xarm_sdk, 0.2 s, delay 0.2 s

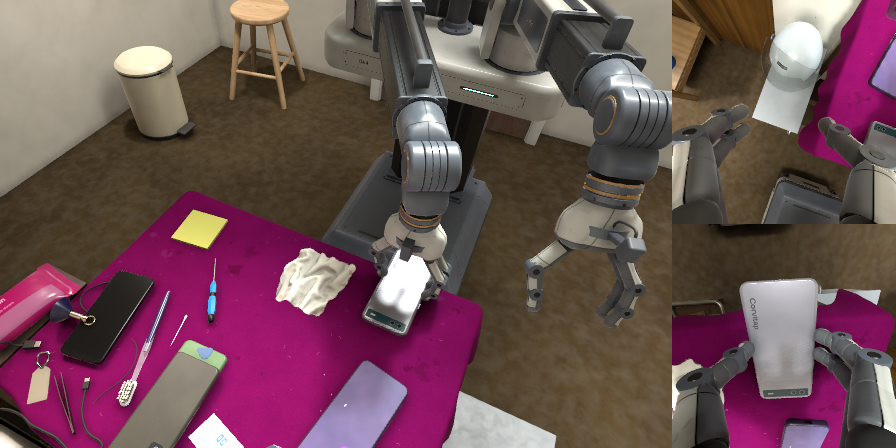R 654 142 21, 1 1 -100, 1 100 1, 64, tips 0 -41 145, 12 40 147, -12 40 146. L 676 367 133, 42 13 -90, 30 -96 0, 76, tips 0 47 145, 12 -46 147, -12 -46 147. Camera 1089 215 629, -60 -28 -75, -44 90 2
right.set_servo_cartesian([654.5, 142.4, 21.3, 179.3, 0.5, 179.3])
right.set_gripper_position(433)
right.move_thumb(0.0, -41.1, 145.3)
right.move_index(11.5, 40.3, 146.6)
right.move_middle(-11.5, 40.1, 146.4)
left.set_servo_cartesian([676.1, 366.9, 132.9, -179.9, -26.2, 17.1])
left.set_gripper_position(516)
left.move_thumb(0.0, 47.5, 145.3)
left.move_index(11.5, -46.2, 146.8)
left.move_middle(-11.5, -46.0, 146.8)

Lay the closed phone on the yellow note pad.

right.set_servo_cartesian([654.2, 142.4, 17.9, 179.1, 0.4, 179.3])
right.set_gripper_position(315)
right.move_thumb(0.0, -32.4, 144.8)
right.move_index(11.5, 34.2, 146.1)
right.move_middle(-11.5, 32.9, 146.0)
left.set_servo_cartesian([676.6, 367.0, 132.4, -179.9, -26.2, 17.1])
left.set_gripper_position(514)
left.move_thumb(0.0, 47.9, 145.3)
left.move_index(11.5, -46.8, 146.7)
left.move_middle(-11.5, -46.7, 146.7)
